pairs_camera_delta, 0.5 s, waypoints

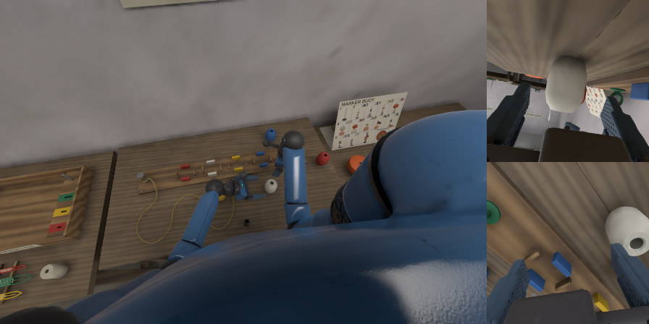R 162 13 842, -6 39 92, -28 87 -39, 94. L 71 118 840, 83 6 56, -27 -83 48, 82. Base. Camera 855, 0 -50 -87

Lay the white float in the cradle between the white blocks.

R: position x=+43 y=-4 z=+13 rotation rx=+2.4 ry=-6.1 rz=-39.9 grip=-9 | L: position x=+37 y=+4 z=+25 rotation rx=+0.5 ry=+0.0 rz=+0.0 | base forward=+0 left=+0 turn_left=+0.0
